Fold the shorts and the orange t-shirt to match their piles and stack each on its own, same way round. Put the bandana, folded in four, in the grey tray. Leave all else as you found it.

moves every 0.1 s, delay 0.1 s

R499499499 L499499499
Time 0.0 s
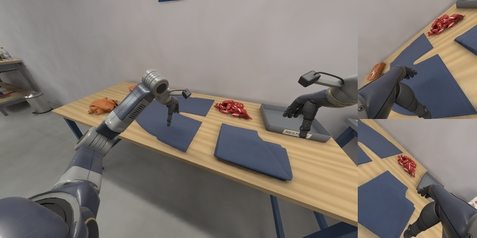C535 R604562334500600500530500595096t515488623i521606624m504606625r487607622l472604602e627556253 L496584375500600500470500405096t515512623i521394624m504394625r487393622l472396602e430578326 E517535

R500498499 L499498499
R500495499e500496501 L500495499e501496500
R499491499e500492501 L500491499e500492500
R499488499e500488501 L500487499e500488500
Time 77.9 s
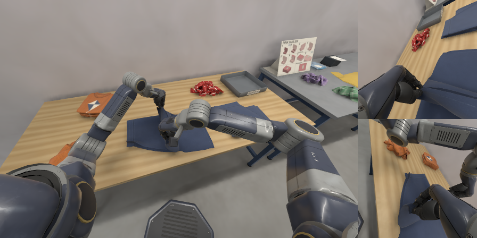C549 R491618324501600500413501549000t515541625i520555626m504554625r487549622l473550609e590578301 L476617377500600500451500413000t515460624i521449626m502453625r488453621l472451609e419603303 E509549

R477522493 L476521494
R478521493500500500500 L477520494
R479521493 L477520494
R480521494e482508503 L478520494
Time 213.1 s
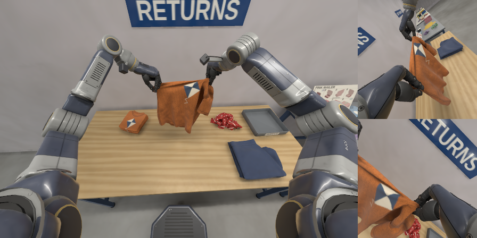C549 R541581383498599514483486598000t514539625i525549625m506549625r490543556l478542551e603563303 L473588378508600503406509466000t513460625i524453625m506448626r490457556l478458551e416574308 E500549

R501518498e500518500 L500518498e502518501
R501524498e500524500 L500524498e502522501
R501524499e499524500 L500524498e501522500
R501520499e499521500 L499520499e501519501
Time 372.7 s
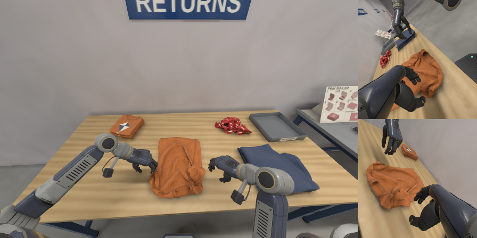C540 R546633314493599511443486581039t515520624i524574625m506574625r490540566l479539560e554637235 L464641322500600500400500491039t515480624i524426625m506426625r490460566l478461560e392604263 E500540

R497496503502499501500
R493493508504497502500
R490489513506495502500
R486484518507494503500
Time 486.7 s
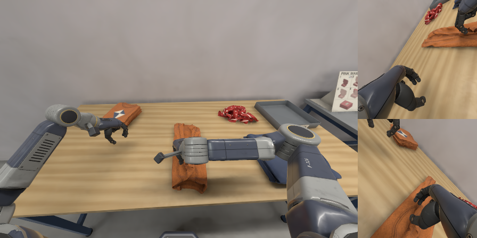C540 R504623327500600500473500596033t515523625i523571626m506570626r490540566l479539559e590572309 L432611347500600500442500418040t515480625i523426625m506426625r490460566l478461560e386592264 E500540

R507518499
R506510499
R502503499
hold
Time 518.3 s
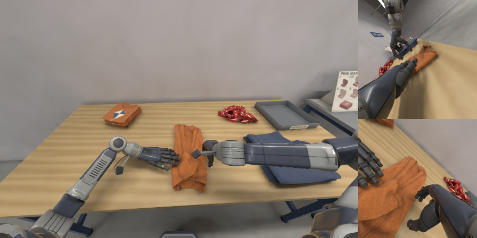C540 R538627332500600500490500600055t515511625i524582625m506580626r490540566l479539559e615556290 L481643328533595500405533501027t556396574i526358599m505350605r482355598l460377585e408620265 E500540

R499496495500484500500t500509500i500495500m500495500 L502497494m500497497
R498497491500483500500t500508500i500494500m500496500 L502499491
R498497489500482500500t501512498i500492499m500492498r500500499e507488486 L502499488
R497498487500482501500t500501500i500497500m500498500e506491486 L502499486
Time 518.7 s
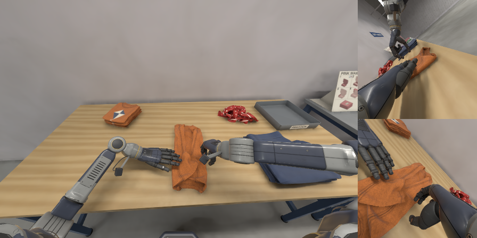C540 R537626329501600500466500594035t515522625i524572626m506572625r490540566l479539559e618552284 L482642325533595500405533501029t556396574i527357597m505347602r483355598l460377585e408620263 E500540

R496498486500483501500t499499500m500501500e508500486 L502499486
R496498484500483500500e508503487 L503499485
R496498484500483500500i500501500e507500488 L503499484
R496499484500483500500e505501490 L502499483
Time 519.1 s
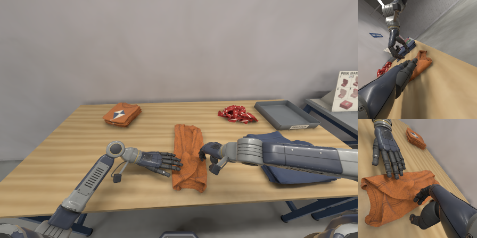C540 R535625323500600500442500582033t515523624i524570626m506571625r490540566l479539559e621550278 L483641319533595500405533501029t556396574i527357597m505347602r483355598l460377585e408622258 E500540

R496499484499482500500e505501491 L502499484
R496499484499482500500e503496493 L502499485
R497499486500482500500e502492494 L502500486
R497499487500482500500e499493497 L502500487
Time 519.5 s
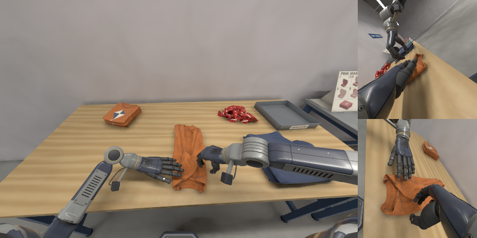C540 R534625317500600499423501564033t515523624i524571625m506571625r490540566l479539559e623549274 L484641313532595500405532501029t556396574i527357597m505347602r483355598l460377585e410625252 E500540

R498500489500483500500e500499498 L501499489
R498500492500483500500e502506499 L500500492
R499501494500484500500e502511500 L501501495
R499506495499486499500 L500505497e499500497
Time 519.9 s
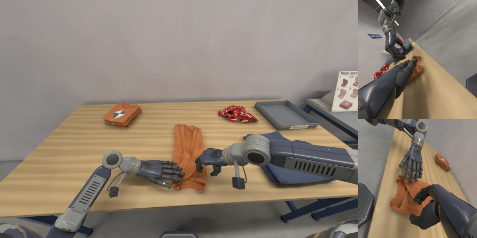C540 R533625313501600500409501542033t515523624i524571625m506571625r490540566l479539559e624548272 L485641309533595500405533501029t556396574i527357597m505347602r483355598l460377585e411626248 E500540

R500517497499490497500 L500515498e502501494
R500524497499493497500 L499521499
R500523498499495497500 L499519500
R500516499500497498500 L499513500
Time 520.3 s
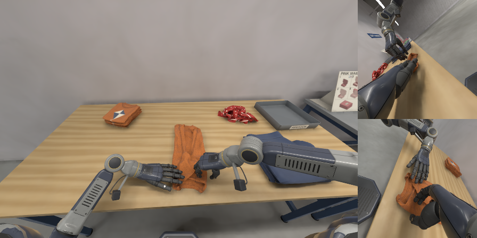C540 R533632311504600498404504529033t515523624i524571625m506571625r490540566l479539559e623554276 L484648309533595500405533501029t556396574i527357597m505347602r483355598l460377585e412627245 E500540

R500507499 L500506499
hold
hold
hold
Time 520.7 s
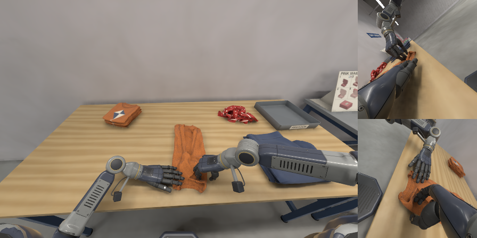C540 R533635312505600498404505527033t515523624i524571625m506571625r490540566l479539559e623557278 L484651309533595500405533501029t556396574i527357597m505347602r483355597l460377585e413628244 E500540

hold
R500500499 L499500499
R500501499 L499501499
R500502499 L500502499
R500502499
L499501499
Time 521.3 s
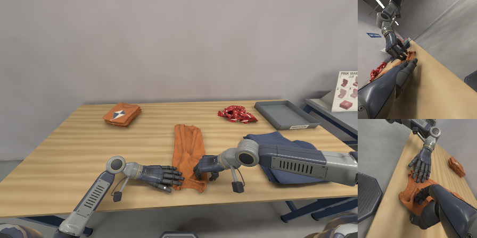C540 R533636312505600498404505527033t515523624i524571625m506571625r490540566l479539559e623557278 L484651309533595500405533501029t556396574i527356597m505347602r483355597l460377585e413628244 E500540

R500501499 L499502499
hold
R500501499
L499501499
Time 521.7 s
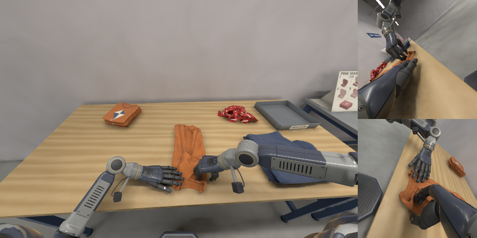C540 R533637311505600498404505527033t515523624i524571625m506571625r490540566l479539559e623557278 L484652309533594500406533501030t556396574i527356597m504346601r482355597l460377585e414628244 E500540

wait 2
Lr500501501
L500501500m500501502
R500501499i500501500 Lr500501502
L500502499
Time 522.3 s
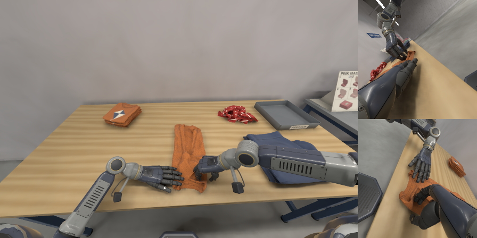C540 R533637312505600498404505527033t515523624i524571625m506571625r490540566l479539559e623557278 L484652309533594500406533501030t556396574i527356597m504346601r482354596l460377585e414628244 E500540

R500501499 Lm500502502
R500502499 L500502499r500502502
Rm500500501 Lm500503503
Ri501501500 L499502499
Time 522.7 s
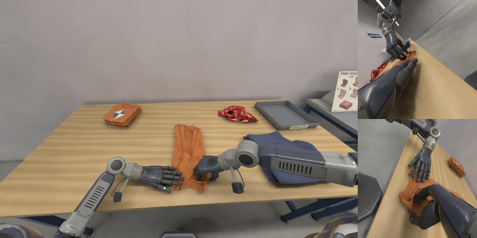C540 R533637312505600499404505527033t515523624i523571625m506571625r490540566l479539559e623558278 L484652309533594500406533501030t556396574i527356597m504345601r482354597l460377585e414628244 E500540

L499503499
Lr500503502
Lm500504504
Ri500501501m500501500 Lm500504505r500503503
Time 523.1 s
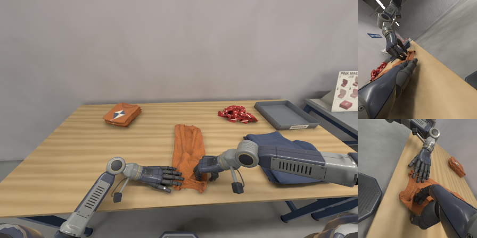C540 R533637312505600499404505527033t515523624i524571625m506571625r490540566l479539559e623558278 L484653309534594500406534501030t556396574i527356596m504345600r482354596l460377585e414628243 E500540

Li501501501m500504505
Lm500505505r499503504
R502502499 L498502499m500505505
R505502499 L497502499i500501501m500505505r500504504
R507501499 L495502499m500505506r500504504
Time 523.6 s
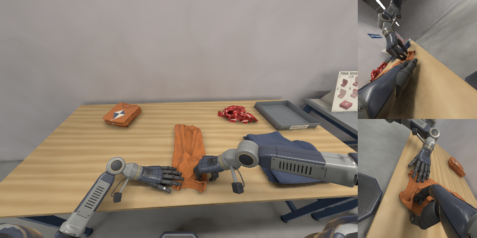C540 R533637312505600499404505527033t515523624i524571626m506571625r490540566l479539559e623558277 L484653309534594500406534501030t556396574i527357597m504346601r482354596l460377585e414628243 E500540

R508502499 L495502500
R509502500 L494502500r500503504
R509502500i500497499 L494502499
R509502500i499496499 L494502499m500506506
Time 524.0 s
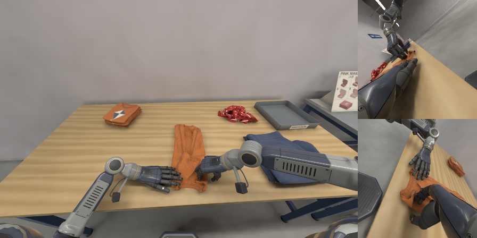C540 R536637312504600499404504527036t515523624i524574626m506572626r490540566l479539559e624558274 L483653309534594500406534501030t556396574i527357597m504346601r482355597l460377585e414628243 E500540

R509502499i499495499m499498500 L494502500r500504504
R508502499i499495499 L494503500m500506506
R508502499 L494503499r500503504
R507501500m500498500 L495502499
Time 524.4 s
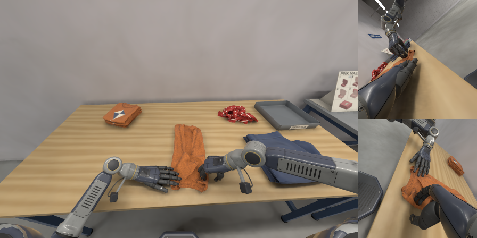C540 R539637312504600499404505527035t515523624i524573625m506572626r490540566l479539559e626559271 L481653309534594500406534501029t556396574i527357597m504346601r482355597l460377585e413628243 E500540

Ri499497500 Lm500506507
hold
Ri500499500 Li499500500
Rm501499500
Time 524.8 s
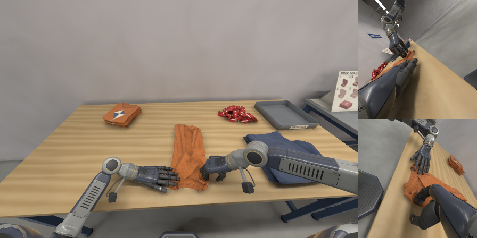C540 R541637312505600499404505527032t515523624i523569625m506571626r490540566l479539559e626559270 L480652309534594500406534501029t556396574i527357597m504346602r482355598l460377585e413627242 E500540

Ri501500500 Lm501506507
R500495499i500501500 L498497500r500503503
R500487499500501501500 L498489500
R500478499501502502500i500502501m500501500 L498479500i501500500
R501472499501503503500e503488487 L497471500m500502502r500499498
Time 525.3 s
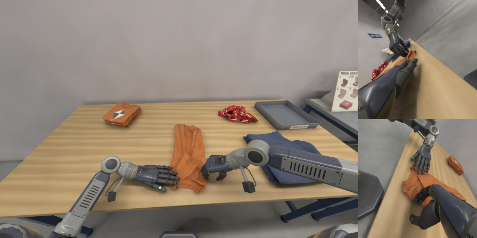C540 R541635312504600498404505527032t515523624i523569625m507570626r490540566l479539559e627558268 L479650309533594500406533501028t556396574i526357597m505350606r482358601l460377585e412627243 E500540

R501472500501504503500i500501500 L496469501500498501500m500497496r500497497
R501476501501506502500 L496472503500496502500m499496495r500497497
R501479504501509502500 L495476504499494503500m499496495
R502481507501512501500 L493478505499492504500m500497497
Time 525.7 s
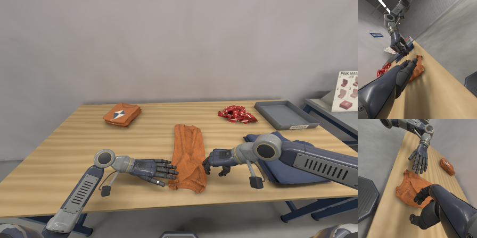C540 R541623312501600500406501534033t515523624i523571625m507571626r490540566l479539559e628553263 L478638310531595501405531498028t556396574i527357597m505349605r482355598l460377585e408624247 E500540

R504483512500514501500 L491479507499490504500
R504484516500514501500 L489479508499490505500
R506485520501514501500e499496501 L487480510499490505500e484486512
R507485524501514501500e500504503 L486481512499491505500
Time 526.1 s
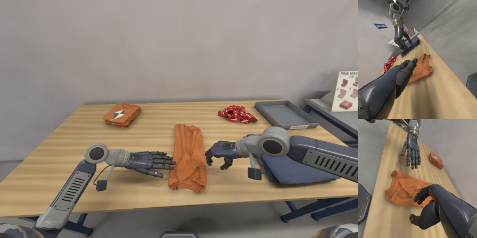C540 R543616317499600500414499551033t515523624i523571625m507571626r490540566l479539559e627547261 L474629313525597503404525484030t556396574i527357597m505346602r482355598l460377585e404620251 E500540

R508486528501514501500e500508507 L484482513499491504500
R509488531501514500500e497502512 L482484515499490504500
R510490535501514500500e496499514 L480486516499490505500
R510490538501513501500e496507517 L478487517499490505500
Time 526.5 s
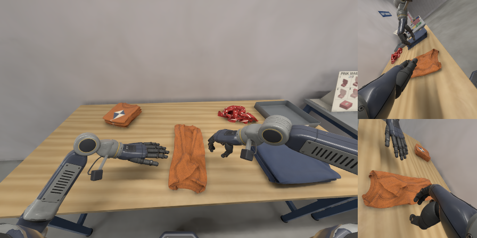C540 R546610330498600502427497568033t515523624i523571625m507571626r490540566l479539559e627548263 L467621319517598504406518470030t556396574i527357597m505346602r482355598l460377585e397613256 E500540

R511492541501513501500e495507519 L477490519499490505500
R512494543501514500500 L476492521499490505500
R511496538501512500500 L478494518500492504500
R509498530501509500500 L482497513500494503500
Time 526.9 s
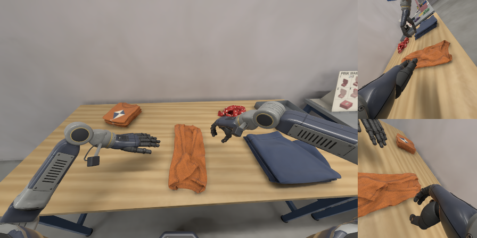C540 R551606348498600503443496582033t515523624i523571625m507571626r490540566l479539559e624549271 L456616328509600504411510455030t556396574i527357597m505346602r482355598l460377585e393606261 E500540

R506499517501505500500 L489499507500496502500
hold
hold
R500500499 L501499499
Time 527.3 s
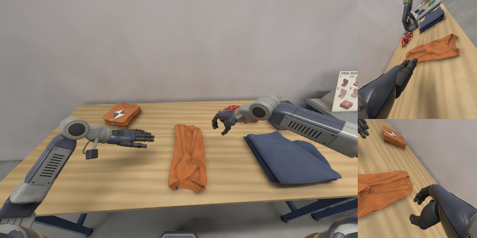C540 R554606357498600504450496586033t515523624i523571625m507571626r490540566l479539559e623550275 L451615332506600504414507450030t556396574i527357597m505346602r482355598l460377585e392604261 E500540

hold
Lt501501500i500500501
Lt514512507i499506507m500504504r500503503
Lt523539524i498518517m501514512r502534521l501511510
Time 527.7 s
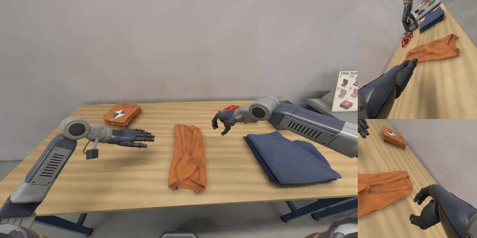C540 R554606357498600504450495586033t515523624i523571625m507571626r490540566l479539559e623550276 L451615332506600504414507450030t556396574i527356597m505346602r482355598l460377585e392604262 E500540

Lt509567541i498526521m501530520r505583513l507548519
Lt470586542i498524516m501535517r507595471l516577496
Lt441579525i499518510m501530510r506562451l516566467
Lt450545508i499512505m501517503r503519459l519528458
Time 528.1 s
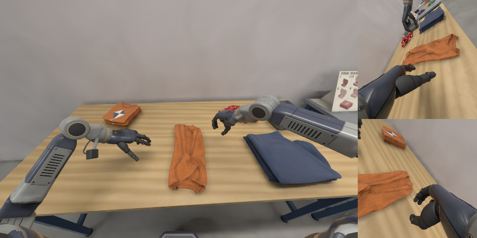C540 R554606357498600504450495586033t515523624i523571625m507571626r490540566l479539559e623550276 L451615332506600504414507450068t567462616i525382619m506376622r487441608l460433602e392604262 E500540

Lt473523497
Lt490509497i500503501l500500494
Lt496505499r500500498l501499498
Ll500500499
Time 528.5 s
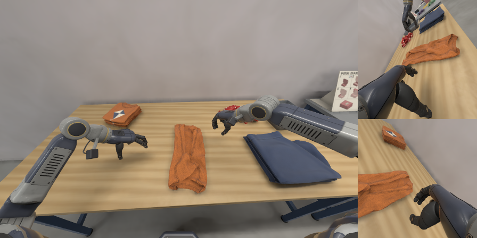C540 R554606357498600504450495586033t515523624i523571625m507571626r490540566l479539559e623550276 L451615332506600504414507450096t517511623i524394624m507393625r490460567l478461561e392604262 E500540

hold
hold
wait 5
R499499500500501500500
R494499504500502500500t500496500i500504500m500504500e496503509
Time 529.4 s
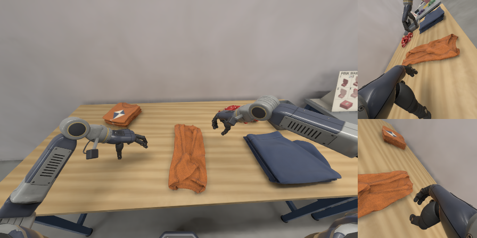C540 R554606357498600504450495587033t515523624i523571625m507571626r490540566l479539559e623550276 L451615332506600504414507450096t515512623i524394624m507393625r490460566l478461560e392604262 E500540

R487500510500504500500e492509518
R480501518500506500500
R475501523499507500500
R474501524499508499500
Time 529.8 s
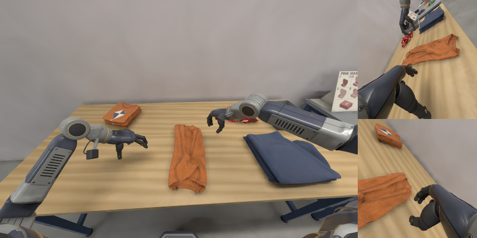C540 R547607363498600504456496590041t515519624i523575625m507575626r490540566l479539559e619552282 L451616332506600504414507450096t515512623i524394624m507393625r490460566l478461560e392604262 E500540

R474502524499508499500
R475503524500508499500e472496529
R477504523500508500500e471497527
R478504522499508500500
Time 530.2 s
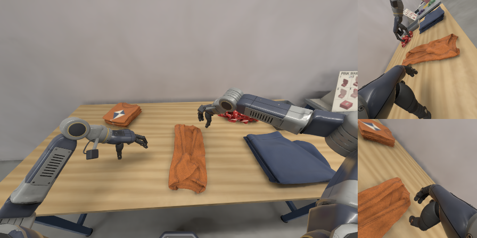C540 R536608374500600502467498594041t515519624i523575625m507575626r490540566l479539559e608550296 L451616332506600504414507450096t515512623i524394624m507393625r490460566l478461560e392604261 E500540

R479505522499508500500
R480507522500509499500
R480508521500509499500
R481511521499509500500
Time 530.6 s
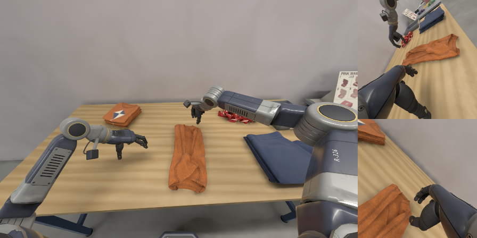C540 R527611384500600500480500598041t515519624i523575625m507575626r490540566l479539559e595551306 L451616332506600504414507450096t515512623i524394624m507393625r490460566l478461560e392605261 E500540

R483516521499509500500
R484521520499509500500e464511516
R485523518499509500500
R488520515500508500500
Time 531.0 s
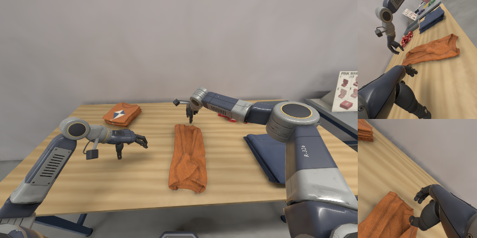C540 R519619393500600497493503600041t515519624i523575625m507575626r490540566l479539559e581555313 L451615332506600504414507450096t515512623i524394624m507393625r490460566l478461560e392604261 E500540

R493515510500506500500
R497507504
hold
R501499499
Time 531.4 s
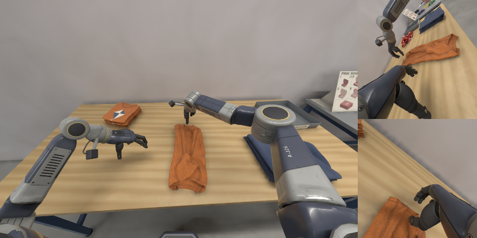C540 R516624397500600496500504600041t515519624i523575625m507575626r490540566l479539559e572560316 L451615332506600504414507450096t515512623i524394624m507393625r490460566l478461560e392604261 E500540

hold
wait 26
R501503500
R501507500
R500512501
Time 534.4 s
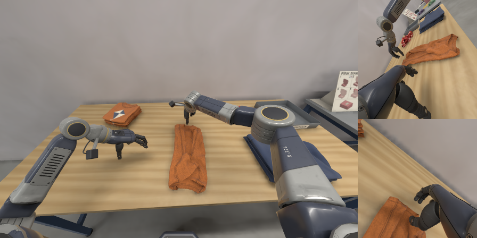C540 R516625397500600497500503600041t515519624i523575625m507575626r490540566l479539559e572560316 L451615332506600504414507450096t515512623i524394624m507393625r490460566l478461560e392604261 E500540

R500514502
R500516501
R500515501
R501512501
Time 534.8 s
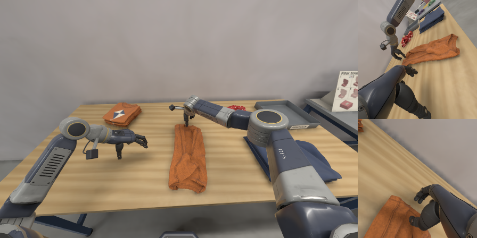C540 R516632398500600497500503600041t515519624i523575625m507575626r490540566l479539559e570564316 L451615332506600504414507450096t515512623i524394624m507393625r490460566l478461560e392604261 E500540

R501509500
hold
R501501499
hold
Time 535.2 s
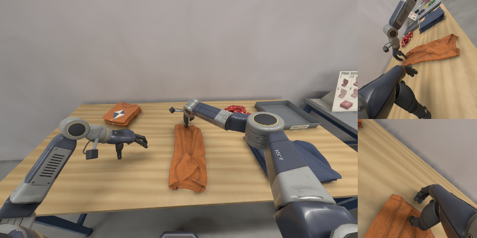C540 R516635399500600497500503600041t515519624i523575625m507575626r490540566l479539559e569567317 L451615332506600504414507450096t515512623i524394624m507393625r490460566l478461560e392604261 E500540

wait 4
Re498497500
hold
hold
hold
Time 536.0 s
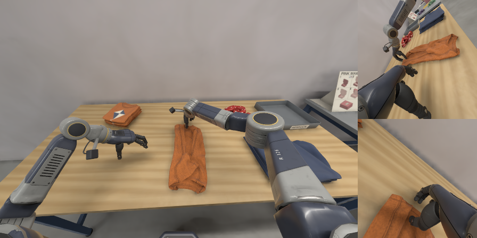C540 R516635399500600497500503600041t515519624i523575625m507575626r490540566l479539559e569566317 L452616332506600504414507450096t515512623i524394624m507393625r490460566l478461560e392604261 E500540

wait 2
R501500498
R501501498
R501502499
R501503499
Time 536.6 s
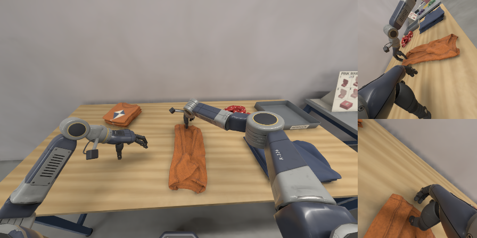C540 R516636399500600497500503600041t515519624i523575625m507575626r490540566l479539559e569566317 L451616332506600504414507450096t515512623i524394624m507393625r490460566l478461560e392605261 E500540

hold
R501501499
R501501499
hold
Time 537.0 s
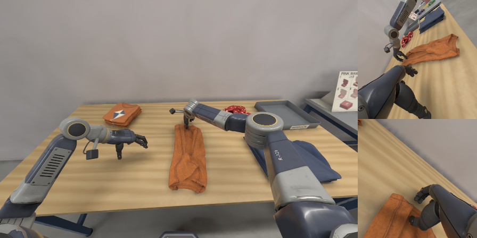C540 R516637399500600497500503600041t515519624i523575625m507575626r490540566l479539559e569567317 L451616332506600504414507450096t515512623i524394624m507393625r490460566l478461560e392604261 E500540

R500500499
R500500499
hold
hold
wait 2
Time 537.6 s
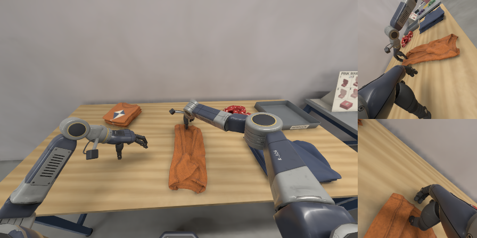C540 R516638399500600497500503600041t515519624i523575625m507575626r490540566l479539559e568567317 L451616332506600504414507450096t515512623i524394624m507393625r490460566l478461560e392604261 E500540

R501501498
hold
R501502499
R501502499m499500500
hold
R501502498t501500500
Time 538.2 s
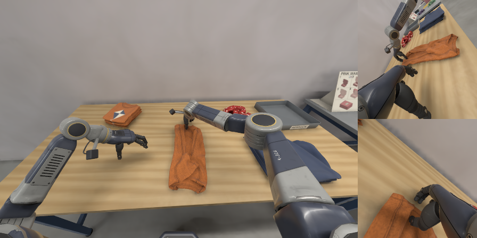C540 R516638399500600497500503600041t514519624i523575625m506575625r490540566l479539559e568567317 L451616332506600504414507450096t515512623i524394624m507393625r490460566l478461560e392605261 E500540

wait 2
Rt501499500m500501500
Rt501505500i500496500m500495500
R501502497t500505500
R501502496t500505500i500495500
R501502496t500505500i500495500m500495500
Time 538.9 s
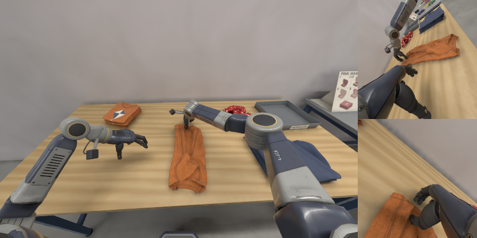C540 R516638399500600497500503600035t515522624i523573625m506571625r490540566l479539559e569567317 L451616332506600504414507450096t515512623i524394624m507393625r490460566l478461560e392605261 E500540

R501502496i500495500m500495500
R501502496t500504500i500495500m500495500
R501502496t500505500i500495500m500495500
R502502496i500495500m500495500
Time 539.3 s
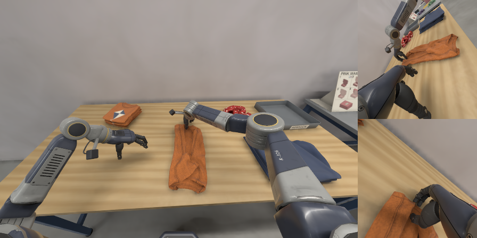C540 R516638398500600497500503600025t514526624i524567625m506565625r490540566l479539559e569567317 L451616332506600504414507450096t515512623i524394624m507393625r490460566l478461560e392605261 E500540

R502502496t501505500i500495500m500495500
R502502497t501505500i500494500m500495500
R501502497t501505500i500494500m500495500
R501503496t500506500i500494500m500495500
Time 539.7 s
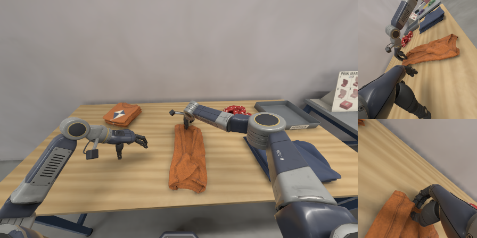C540 R516638397500600497500503600014t515530625i524561626m506558625r490540566l479539559e570567317 L451616332506600504414507450096t515512623i524394624m507393625r490460566l478461560e392605261 E500540

R501503496t500506500i500494500m500495500
R502503496t500506500i500494500m500495500
R502503497t501507500i500493500m500495500
R502503497t501507500i500493499m500494500
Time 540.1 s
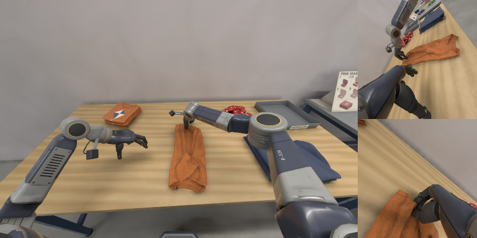C540 R516638396500600497500503600003t515536625i524554626m506553626r490540566l479539559e571567317 L452616332506600504414507450096t515512623i524394624m507393625r490460566l478461560e392605262 E500540

R502503497t501507498i499494498m500497498
Rt502524491i496488495m499489494r500500498l500500499
Rt505538481i494481492m498482489r500500497l500500497
R502502498t507544475i493478489m498478486r500500497
